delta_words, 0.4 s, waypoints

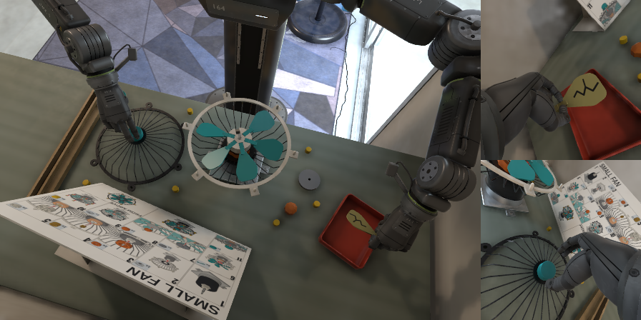R -248 631 386, 0 100 0, 37 0 -93, 55, tips 12 5 104, 20 73 106, 5 73 105, -8 34 56, -18 33 50. L 326 659 123, 0 100 0, 57 0 82, 1, tips 14 -27 90, 16 -45 92, 5 -37 53, -9 -36 47, -18 -35 43. Base. Camera 732, 3 90 42, 100 -4 0

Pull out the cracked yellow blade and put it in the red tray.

R left 1 open 1t500500500i501500500m500501500l501500500 L left 1 tipaway 0 close 1t501497499i501504498m500500502r500501502l501500502 B500500500
